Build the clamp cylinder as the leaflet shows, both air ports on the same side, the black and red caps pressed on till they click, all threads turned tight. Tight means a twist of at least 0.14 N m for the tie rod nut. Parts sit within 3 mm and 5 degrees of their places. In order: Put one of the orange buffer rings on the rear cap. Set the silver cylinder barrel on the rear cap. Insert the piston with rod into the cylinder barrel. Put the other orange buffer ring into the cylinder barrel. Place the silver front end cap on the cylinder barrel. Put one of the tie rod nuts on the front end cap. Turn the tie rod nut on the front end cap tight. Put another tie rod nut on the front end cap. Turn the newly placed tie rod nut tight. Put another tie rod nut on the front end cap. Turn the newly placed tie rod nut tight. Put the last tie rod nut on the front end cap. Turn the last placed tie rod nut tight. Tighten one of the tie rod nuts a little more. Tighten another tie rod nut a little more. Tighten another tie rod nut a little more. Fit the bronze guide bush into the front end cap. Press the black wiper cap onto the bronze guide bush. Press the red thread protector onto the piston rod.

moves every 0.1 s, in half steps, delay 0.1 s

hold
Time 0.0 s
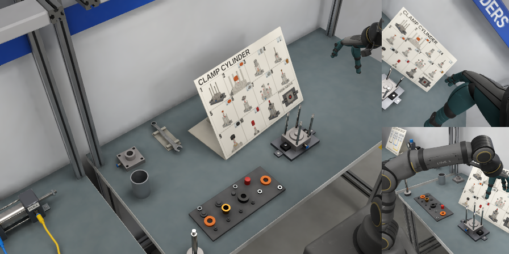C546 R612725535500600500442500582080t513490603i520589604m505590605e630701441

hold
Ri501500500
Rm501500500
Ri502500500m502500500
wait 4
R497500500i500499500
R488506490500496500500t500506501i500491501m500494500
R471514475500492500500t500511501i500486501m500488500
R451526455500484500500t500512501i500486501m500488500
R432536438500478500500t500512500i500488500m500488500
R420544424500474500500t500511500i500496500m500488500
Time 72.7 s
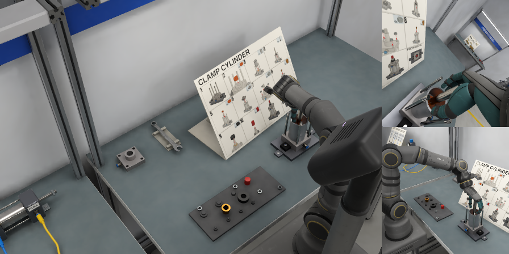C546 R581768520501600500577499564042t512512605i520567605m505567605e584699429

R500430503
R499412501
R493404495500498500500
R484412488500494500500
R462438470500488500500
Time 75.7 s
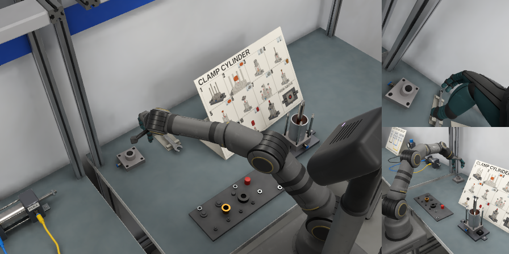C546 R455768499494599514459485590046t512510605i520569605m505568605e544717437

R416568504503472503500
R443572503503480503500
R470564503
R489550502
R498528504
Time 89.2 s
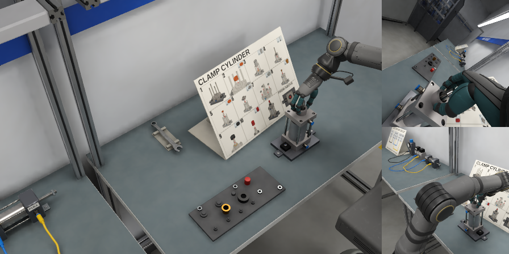C546 R581760520490599492416487447026t513518604i520557605m505558605e660705484

R500498500
hold
hold
hold
hold
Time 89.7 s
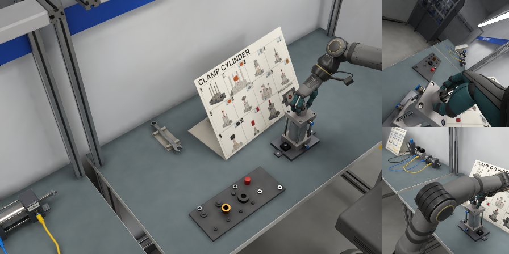C546 R581760520490599492416488447026t513518604i520557605m505558605e660705484

hold
R501496501
R501492501
R501488501
hold
hold
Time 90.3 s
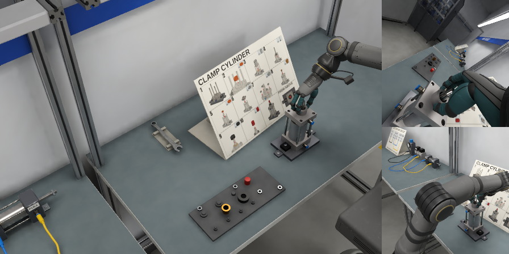C546 R581759520490599492416488448026t513518604i520557605m505558605e660705484

Rt502523493m500490496
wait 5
R500500500499498499500
R500504500499496499500
R500508500
R500512500501498499500
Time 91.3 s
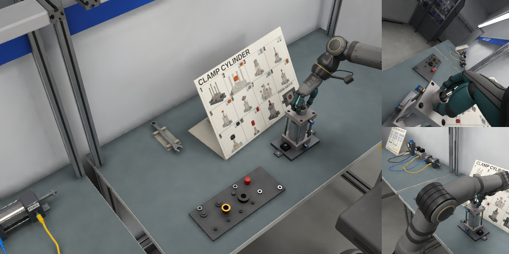C546 R581760519491599491416488446026t512518604i520557605m505558605e660705485

R500512500501498499500
R500512500
R501512501
R501510501
R501508501
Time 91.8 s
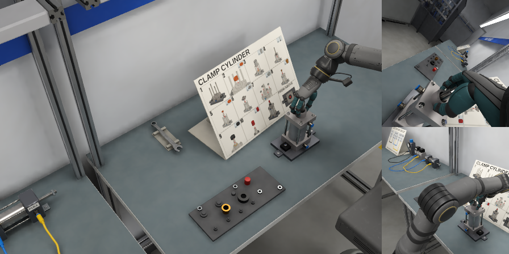C546 R581763519492599492417489445026t512518604i520557605m505558605e659706486

R500506500
R500504500
R500504500
hold
R500498500
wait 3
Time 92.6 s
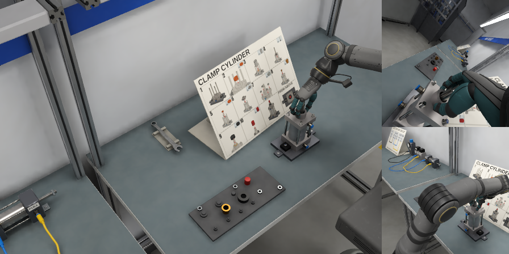C546 R581764519492599492417489445026t512518604i520557605m505558605e659706486

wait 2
R500500503t502521494i499491498m500491497
Rt501509498i499496499m500496499
Rt500499500i499500500m500501500
Ri500501500
Rt500499500i500502500m500501500
Rt500498500i500502500m500502500
R500500500t500497500i500504500m500504500
Rt500494500i500507500m500508500
Rt500496500m500506500
Rt500498500m500503500
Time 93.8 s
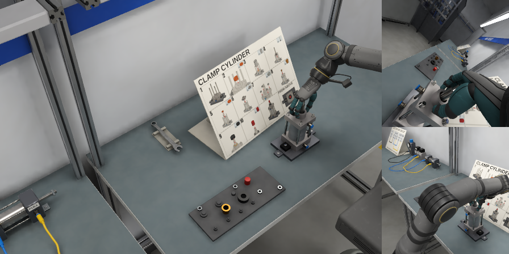C546 R581764519492599492417489445036t512513605i520562606m505563605e659706486

hold
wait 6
R500488500
R500472500
R499452501
R499436501
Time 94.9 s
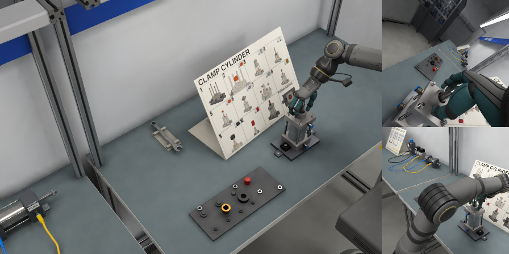C546 R581762519492599492417489445042t512511605i520566605m505566605e659706486

R501430501
R501430501
R501444501
R500460500
R500478500
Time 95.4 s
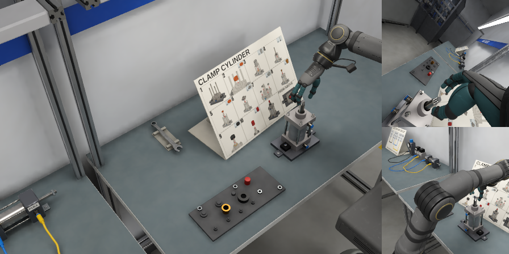C546 R581747520492599492417489445042t512511605i520566605m505566605e658705483

hold
hold
hold
hold
Rt501498500i499504500m500496499
Rt501491501i497511501m499485491
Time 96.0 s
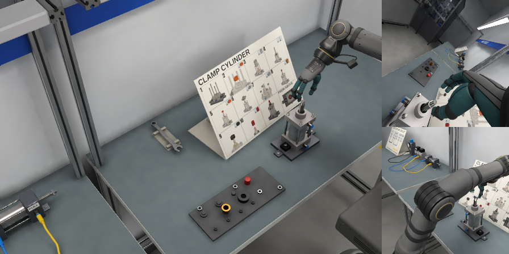C546 R581745519492599492417489445042t512511605i520566605m505566605e658705483

Rt500484500i495518500m499475476
Rt500481499i495518498m500475464
Rt500486498i495512497m501486469
Ri497505498m501495481
hold
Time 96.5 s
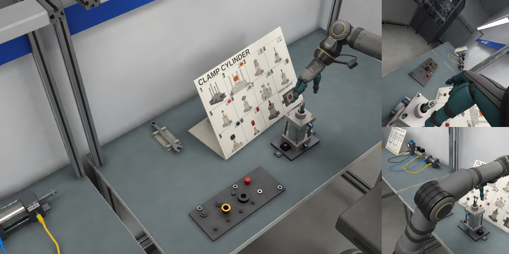C546 R581745519492599492417489445058t513491604i514587605m505537568e658705483

Rm500499497
R499498499t500502501i499497501
R488494490500502500500t500508501i499492499m500500499
R474490478t500511497i500488493
R452482460501506499500t500511494i500488489
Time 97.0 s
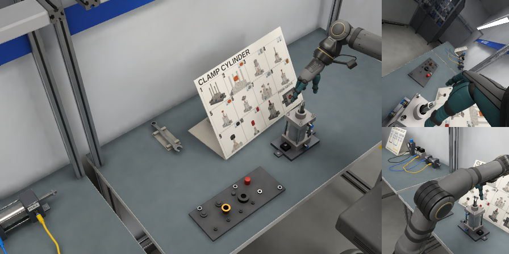C546 R580744518492599492417489446053t513493604i512581605m505536563e658704483

R434476446501508499500i500490488
R419470433501510499500t501503494i501490492
R411470424501512499500t497498492i501490496
R408472421501512499500i501491499
R406476418503512500500t499499488i501495500
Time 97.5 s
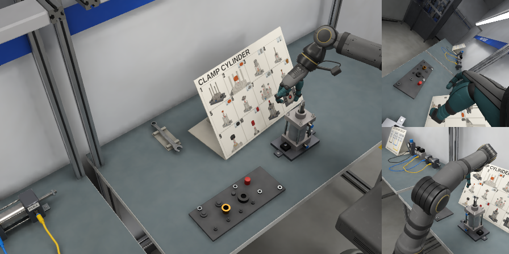C546 R564739505493600493413491452029t514508601i514563591m505537563e653704480

R404482420503512500500t500506492i501495500
R404488420501512499500t500511495
R404494420501512499500t501511497i500498500
R404500420501512499500t500505499
R406504418503512500500
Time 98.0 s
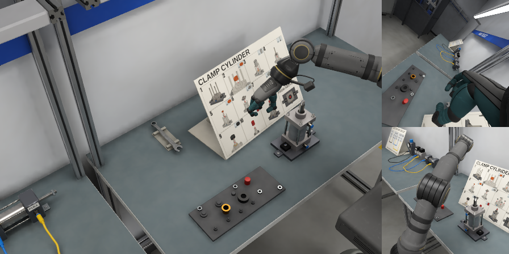C546 R542736487495600495409493459017t514517591i514557592m505537563e642706480

R408514421501512499500t500501500
R414534427501512499500t501503500
R419558433501512499500t500502500i500499500
R429580440504512499500t500506498i501494497m500500499
R436592448501512499500t500502500i500499500m500500499
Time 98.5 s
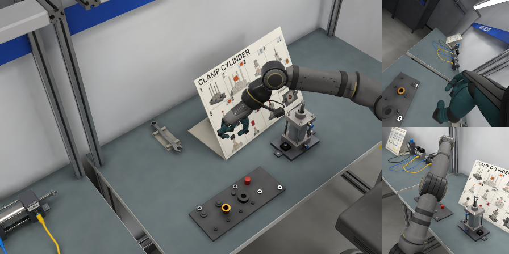C546 R522743470496600497405496468014t514520591i514557592m505537563e625713478

R443600452501512499500i500501500m500499500
R447604457501512499500m500500501
R447606457503512497500
R448608458503512497500
R448608458501512499500
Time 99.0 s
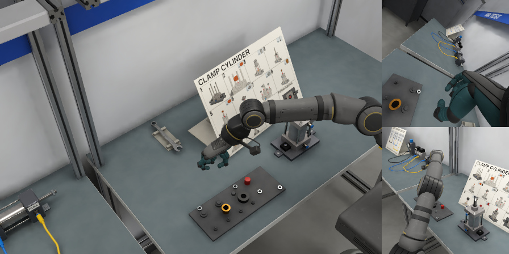C546 R509765459499600499403498477012t514522591i514557591m505536563e614721473

R452608460501512499500
R463604469
R474598481503506500500
R488578492
R496556498
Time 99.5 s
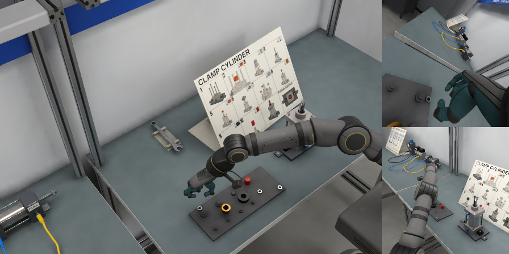C546 R500788451500600500401500483012t514521591i514557591m505537563e603733466

R501530501
hold
hold
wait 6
R500502500
R499508499497496500500
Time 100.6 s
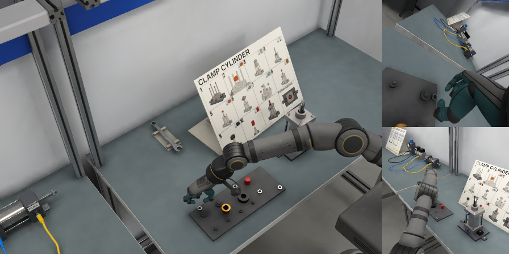C546 R499794451500600500401500484012t514521591i514557591m505537563e602735466

R500512497
R501512499499494499500
R503510497500494500500
R500510497
R501512499
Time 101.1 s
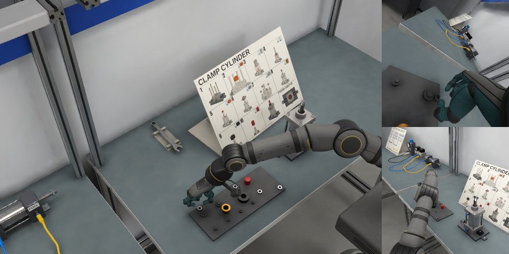C546 R499796450500600500402500480012t514521591i514557591m505537563e602737467

R500512500500498500500
R501514501
R501512501
R501512501
R501508501
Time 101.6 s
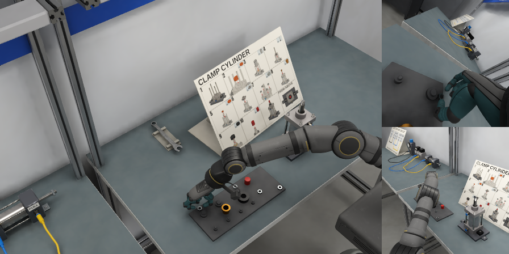C546 R499800450500600500402500479012t514521591i514557591m505537563e601738467

R501506501
R501506501
R501506501
R501506501
Ri500500501
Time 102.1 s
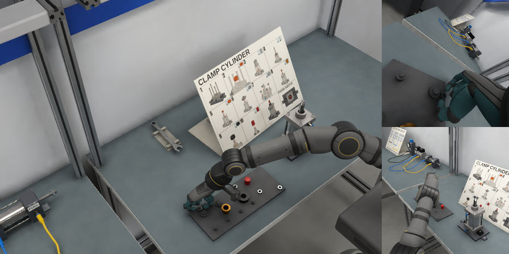C546 R499801450500600500402500479012t514521591i514557591m505537563e601739467

R501498501
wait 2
Ri499501501
R501500501
hold
Rt500504500i500497500
Rt501505500i501495500
hold
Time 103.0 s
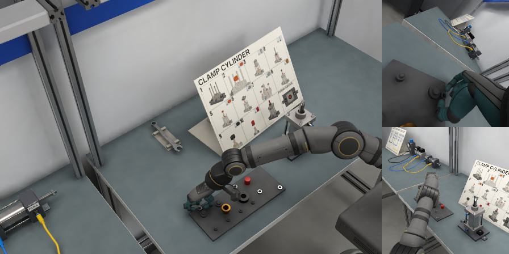C546 R499801450500600499402500479012t514522591i514557592m505537563e601739467

Rt500503500i500495500
Ri500495500
Ri501495500
Rt500502500i501495500
Rt500499499i500499499
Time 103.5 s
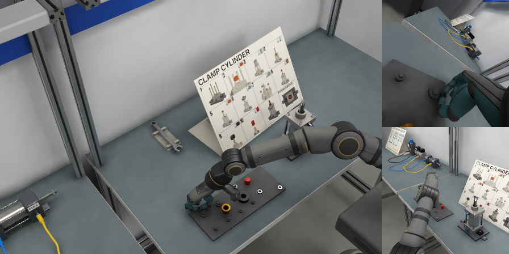C546 R499801450500600499402500479004t514527591i515550592m505537563e601739467

Rt500502498i500498498m500500498
Rm500500497
R501500501t501504499i501497499
Rm500500497
Rm500500497
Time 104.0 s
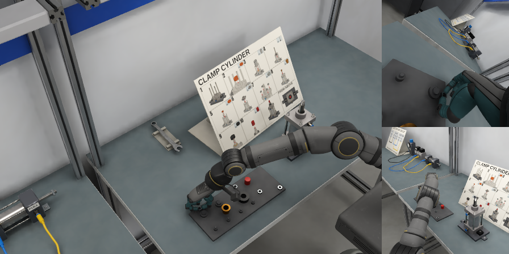C546 R499801450500600500402500479003t514527590i515549591m505537560e601739467

Ri500496499
Rm500500497
R501502501
R501502501
Rm500501498
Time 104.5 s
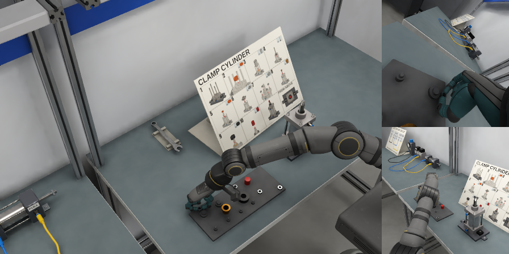C546 R499801450500600499402500479003t515527590i515549591m505537556e601739467

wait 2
R501484501
R503464503
R509432510
R519412521500502500500
R534402537500506500500
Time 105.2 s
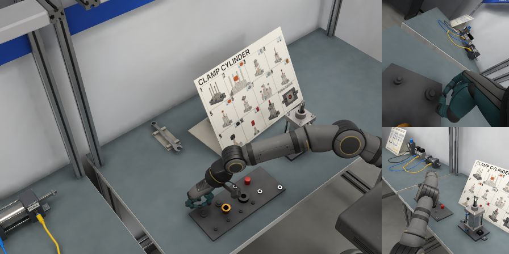C546 R499796450500600499402500479003t515527590i515549592m505538554e602737467

R547402552500508500500
R557402562500508500500
R560402565500508500500
R560404565499508499500
R560404565499508499500
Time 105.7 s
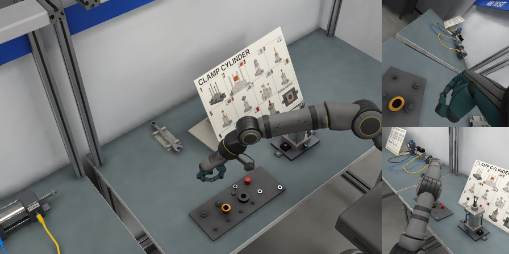C546 R509775461499600500401499484003t515527590i515549592m505538554e613721472

R561406566500508497500
R564410569501508499500
R568416574501508499500
R573428579500508500500
R577440584499510499500
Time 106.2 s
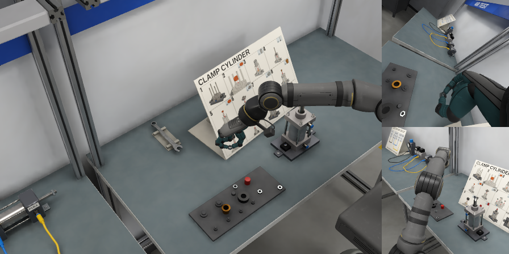C546 R523754476500600500400500491003t515527590i515549592m505538554e628710474

R581456591499510499500
R584470594499508499500
R587484594500508500500
R587492594501508499500
R589498594501508499500
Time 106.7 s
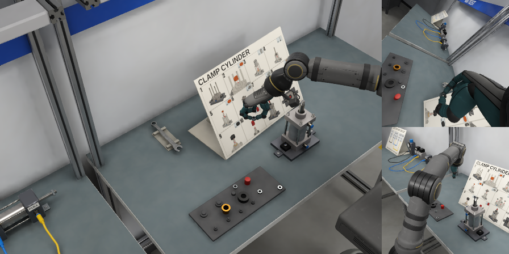C546 R542745495499600499400499497003t515527590i515549592m505538554e642704473

R591500593500508497500
R592500592499508499500
R593498589499510499500
R594500587500508500500
R594500585501508499500
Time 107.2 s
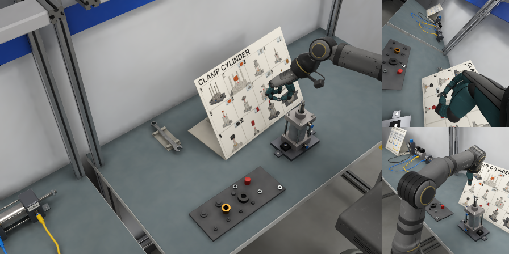C546 R562745515500600500400500504003t515527590i515549592m505538554e651701470

R590504577501508499500
R574520563
R553540546499504499500
R530566527
R512578513500502500500
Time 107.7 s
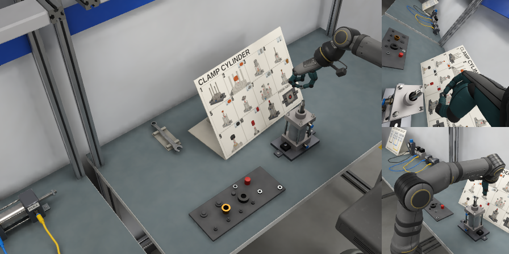C546 R580748531500600500400500509003t515527590i515549592m505538554e654700469

R503574503
R501556501
R500532500
hold
R500502500
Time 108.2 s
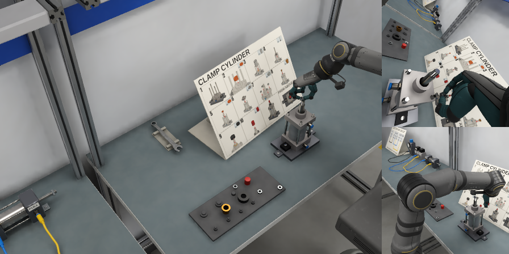C546 R582762532500600500401500510003t515527590i515549592m505538554e654701471

hold
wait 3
R500502500
R500506497
R500510497
R499512496
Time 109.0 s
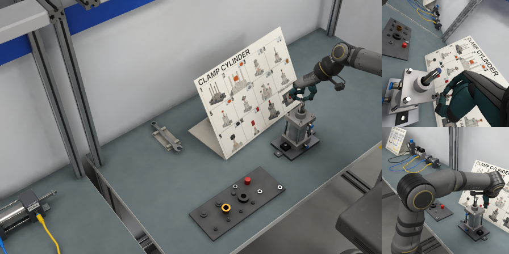C546 R582763532500600500401500510003t515527590i515549592m505538554e654701470

R499512496
R499512496
R500512497
R500512500
R501512501
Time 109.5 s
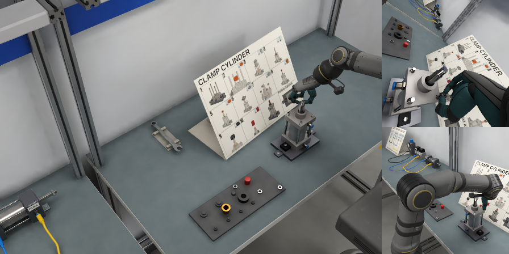C546 R582765531500600500401500510003t515527590i515549592m505538554e654701470

R501510501
R501508501
R500508500
R500506500
R500506500
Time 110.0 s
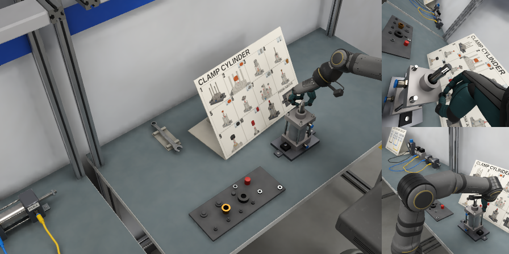C546 R582768531500600500401500510003t515527590i515549592m505538554e654701471

R500504503
hold
R501498501
hold
hold
hold
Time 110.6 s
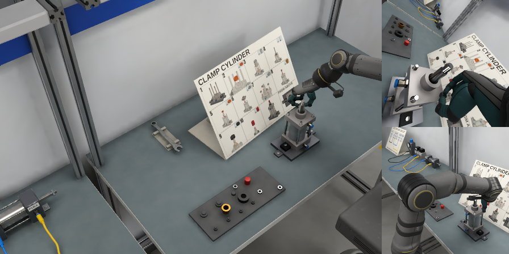C546 R582768530500600500401500510003t515527590i515549592m505538554e654701471

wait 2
Rt500502499i500498499m500500501
Rt500498500i500504500m500500502
Rt500497500i501505500
R500500503t497498500i504504500m500500502
Rt493499500i507500500m500500502
Rt491501500i508497500m500500502
Rt493502500i506496500m500500502
Rt497504500i501495500
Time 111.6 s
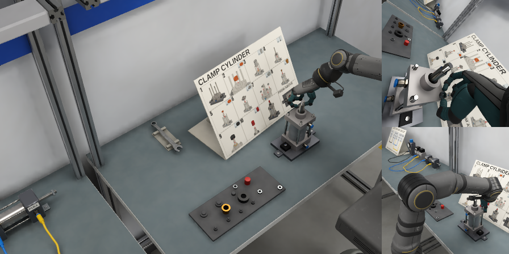C546 R582768531500600500401500510007t509525590i522552592m505538557e654701471

Rt502506499i498494498m500500501
Rt505507499i496493498m500500501
Rt505505499i496494498
hold
Rt504503499i496496498
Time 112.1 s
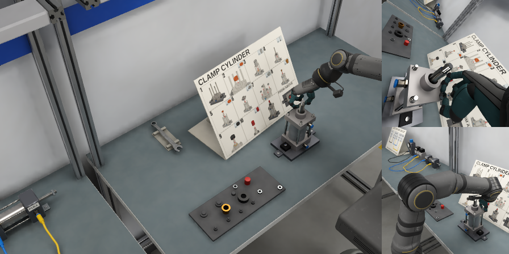C546 R582768531500600500401500510000t508530590i522547592m505538559e654701471

Rt505503498
Rt505503498i496496497
Rt506503498
Ri497496497m500500501
Rt505504498
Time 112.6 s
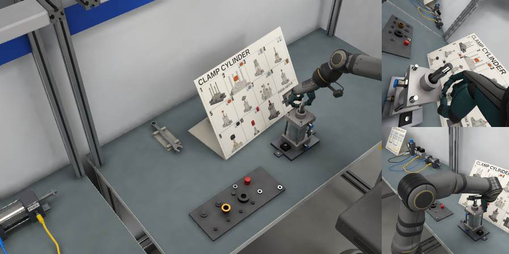C546 R582768531500600500401500510002t512528591i518548592m505538559e654701471

Rt504505498
Rt502499500i499501500
Rt501497500i499504500
Ri499505500
R500500500t498498499i501503499
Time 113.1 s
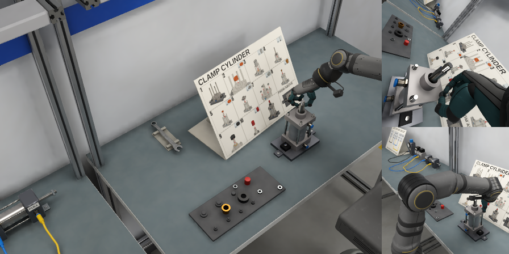C546 R582768531500600500401500510005t516526591i515550592m505538560e654701471

Rt494499500i505501500
Rt491501500i509498500
Rt491502500i509497500
Rt495503500i505495500
Rt500505499i499494499
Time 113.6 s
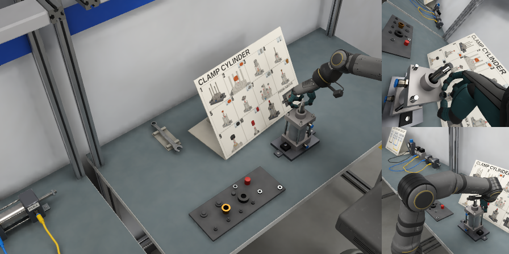C546 R582768531500600500401500510006t508526590i523552592m505538560e654701471

Rt504507499i496493498
Rt505506499i495494498
hold
Rt505503499
hold
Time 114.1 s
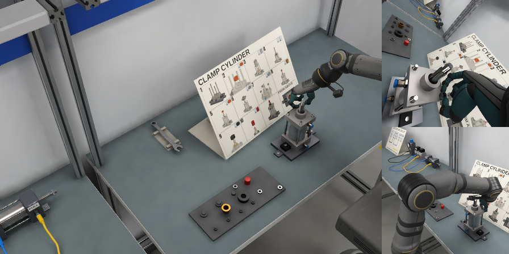C546 R582768531500600500401500510000t508530590i521548592m505538560e654701471

Rt505503498i497496497
Rt506503498
Rt506503498i496496497
Rt506503498i497496498
Rt505504498
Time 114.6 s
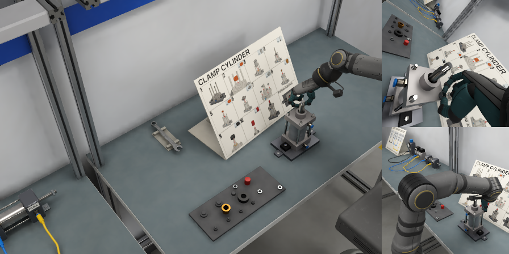C546 R582768531500600500401500510001t512529590i518548592m505538560e654701471

Rt503499500i499500500
Rt503497500i500503500
Rt502496500i499505500
Rt501497500i500504500
Rt496499500i503502500
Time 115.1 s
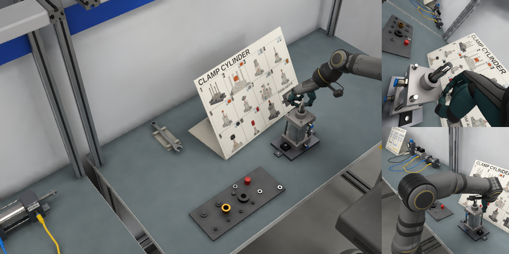C546 R582768531500600500401500510006t515525590i515551592m505538560e654701471

Rt492501500i508499500
Rt490502500i509497500
Rt493503500i506496500
Rt498504499i501495499
Rt503507499i497493498
